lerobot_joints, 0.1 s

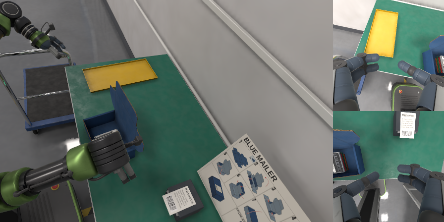R joints 14 -5 118 36 -105 84, 452 -260 263, 25 -14 -96, -3 -99 13, 36, tips 0 -27 129, 12 26 131, -12 26 131. L joints 48 -11 114 57 -105 42, 428 380 262, 68 0 -74, 0 -100 0, 36, tips 0 27 129, 12 -26 130, -12 -26 130. Torso joints 796. Base. Camera 334 -519 913, 43 48 -76, 85 -50 16
{"right_j1.pos": 13.9, "right_j2.pos": -4.7, "right_j3.pos": 118.1, "right_j4.pos": 36.0, "right_j5.pos": -105.4, "right_j6.pos": 83.9, "right_grip.pos": 28, "right_thumb_x.pos": 0.0, "right_thumb_y.pos": -27.0, "right_thumb_z.pos": 129.4, "right_index_x.pos": 11.5, "right_index_y.pos": 25.6, "right_index_z.pos": 130.9, "right_middle_x.pos": -11.5, "right_middle_y.pos": 25.7, "right_middle_z.pos": 130.9, "left_j1.pos": 47.7, "left_j2.pos": -10.7, "left_j3.pos": 113.9, "left_j4.pos": 57.2, "left_j5.pos": -104.9, "left_j6.pos": 41.6, "left_grip.pos": 29, "left_thumb_x.pos": 0.0, "left_thumb_y.pos": 27.4, "left_thumb_z.pos": 129.4, "left_index_x.pos": 11.5, "left_index_y.pos": -25.7, "left_index_z.pos": 130.4, "left_middle_x.pos": -11.5, "left_middle_y.pos": -26.2, "left_middle_z.pos": 130.5, "t1.pos": 795.9, "forward.pos": 0.0, "left.pos": 0.0, "turn_left.pos": 0.0}

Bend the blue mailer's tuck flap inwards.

{"right_j1.pos": 13.9, "right_j2.pos": -4.6, "right_j3.pos": 118.1, "right_j4.pos": 36.0, "right_j5.pos": -105.5, "right_j6.pos": 84.0, "right_grip.pos": 28, "right_thumb_x.pos": 0.0, "right_thumb_y.pos": -27.7, "right_thumb_z.pos": 129.4, "right_index_x.pos": 11.5, "right_index_y.pos": 25.8, "right_index_z.pos": 130.8, "right_middle_x.pos": -11.5, "right_middle_y.pos": 25.9, "right_middle_z.pos": 130.9, "left_j1.pos": 47.7, "left_j2.pos": -10.7, "left_j3.pos": 114.1, "left_j4.pos": 57.2, "left_j5.pos": -104.9, "left_j6.pos": 41.6, "left_grip.pos": 28, "left_thumb_x.pos": 0.0, "left_thumb_y.pos": 27.3, "left_thumb_z.pos": 128.9, "left_index_x.pos": 11.5, "left_index_y.pos": -25.6, "left_index_z.pos": 130.5, "left_middle_x.pos": -11.5, "left_middle_y.pos": -26.4, "left_middle_z.pos": 129.7, "t1.pos": 795.8, "forward.pos": 1.9, "left.pos": -0.2, "turn_left.pos": 0.0}
